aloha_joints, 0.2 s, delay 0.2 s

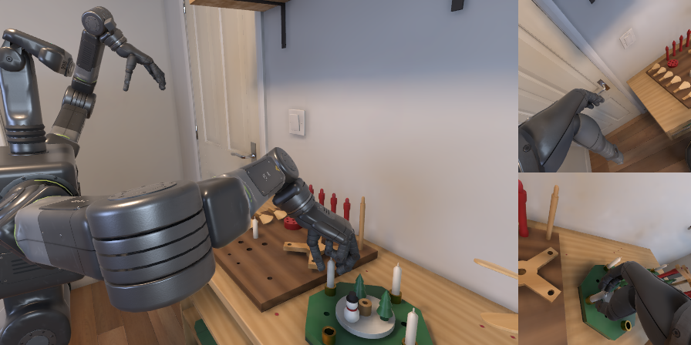R joints 126 68 -121 111 63 -79 85, 495 -398 94, 1 0 -100, 77 -64 1, 20, tips 14 29 124, 24 64 125, 5 64 125, -10 42 57, -22 41 52. L joints 151 57 -79 95 104 -116 42, 330 304 452, 0 0 -100, -100 0 0, 96, tips 15 12 123, 21 -106 124, 4 -106 125, -13 -107 122, -28 -104 102. Torso joints 248. Base. Camera 113 -785 437, 49 83 -27, 86 -52 -4
[2.642, 0.992, -1.383, 1.653, 1.823, -2.023, 0.740, 1.00, 0.015, 0.012, 0.123, 0.021, -0.106, 0.124, 0.004, -0.106, 0.125, -0.013, -0.107, 0.122, -0.028, -0.104, 0.102, 2.206, 1.187, -2.104, 1.940, 1.099, -1.383, 1.478, 0.21, 0.014, 0.029, 0.124, 0.024, 0.064, 0.125, 0.005, 0.064, 0.125, -0.010, 0.042, 0.057, -0.022, 0.041, 0.052, 0.248, 0.000, 0.000, 0.000]

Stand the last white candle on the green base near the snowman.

[2.642, 0.993, -1.383, 1.653, 1.823, -2.023, 0.740, 1.00, 0.015, 0.012, 0.123, 0.021, -0.106, 0.124, 0.004, -0.106, 0.125, -0.013, -0.107, 0.122, -0.028, -0.104, 0.102, 2.242, 1.184, -2.070, 1.927, 1.141, -1.428, 1.437, 0.36, 0.015, 0.022, 0.124, 0.024, 0.072, 0.125, 0.006, 0.072, 0.125, -0.010, 0.040, 0.066, -0.021, 0.039, 0.059, 0.248, 0.000, 0.000, 0.000]
